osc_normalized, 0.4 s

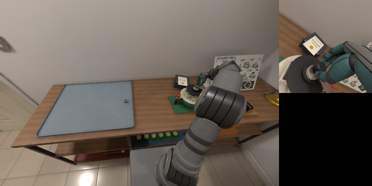R 476 -285 217, 4 7 -100, 96 -26 3, 17, tips 13 24 104, 20 55 106, 5 53 105. Base. Head -6 47. Camera 19 150 662, 68 -7 -73, -10 -99 0

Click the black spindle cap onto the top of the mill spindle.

[-0.003, 0.001, -0.039, 0.000, 0.000, 0.000, 0.95, 0.000, 0.000, 0.000, 0.000, 0.000, 0.000, 0.000, 0.000, 0.000, 0.000, 0.000, 0.000, 0.000, 0.000]
